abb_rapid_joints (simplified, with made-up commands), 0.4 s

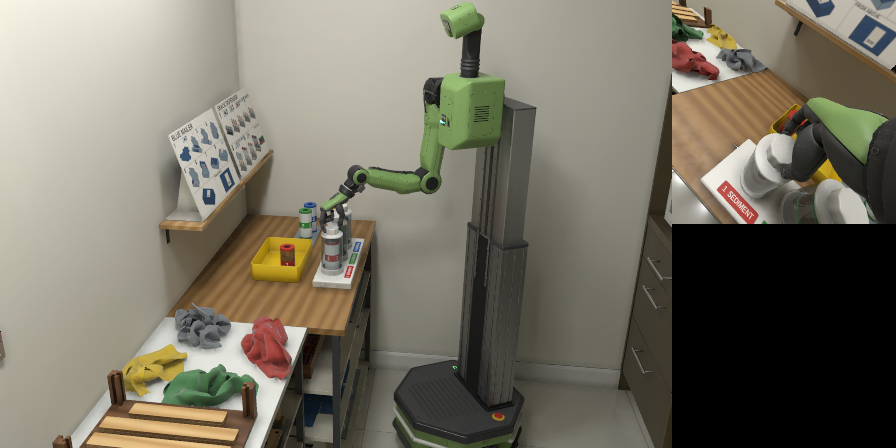R joints 2 0 104 -68 13, 502 -143 203, 3 14 -99, 98 -18 1, 23, tips -1 20 122, 18 73 125, 6 44 65, -10 42 57. Torso joints 939. Base. Camera 1222 2077 1141, -29 -88 -37, -95 32 -1
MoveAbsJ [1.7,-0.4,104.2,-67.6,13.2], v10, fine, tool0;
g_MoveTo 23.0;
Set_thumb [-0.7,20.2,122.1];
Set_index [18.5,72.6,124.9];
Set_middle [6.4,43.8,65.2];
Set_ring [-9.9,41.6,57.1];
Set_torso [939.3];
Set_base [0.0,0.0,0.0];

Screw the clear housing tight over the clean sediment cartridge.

MoveAbsJ [1.0,0.8,104.4,-66.6,22.2], v20, fine, tool0;
g_MoveTo 8.0;
Set_thumb [23.2,61.4,108.1];
Set_index [21.8,30.9,107.0];
Set_middle [6.4,44.8,62.7];
Set_ring [-9.9,42.5,55.6];
